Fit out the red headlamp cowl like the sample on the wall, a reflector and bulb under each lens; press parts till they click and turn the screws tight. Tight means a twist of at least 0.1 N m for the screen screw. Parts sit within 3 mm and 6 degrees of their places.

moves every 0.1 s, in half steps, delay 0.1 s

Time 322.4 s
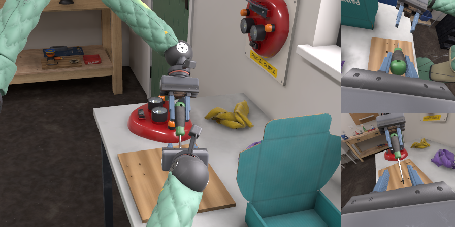C527 R515659509497526596600501503050e464686350 L514656543502566425402489487033e410555625

L496472609534446550500e477474482
L496472611534438550500e483476481
R498496496 L499470612534428550500e485482487
L496470611532422548500e489490493
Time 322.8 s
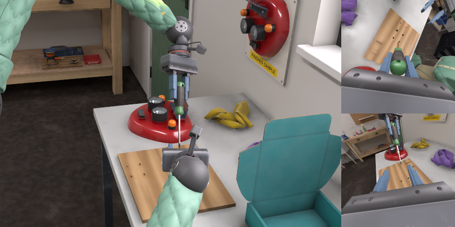C527 R515659509497526596600501503050e464686349 L514650567502582443424464446033e401548622

L497468613531414544500e490494497
L497468613533408540500e494498500
L497468613533404536500e498502502
L499468612533400532500e502506506
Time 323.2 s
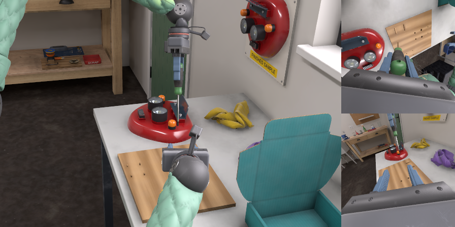C527 R515659509497526596600501503050e464686349 L514644591501593465483465408033e394546622

L499468612532400524500e503512512
L499472612533400517500e506518520
L496492609529400512500e509536537
L498514598523398508500e512556553
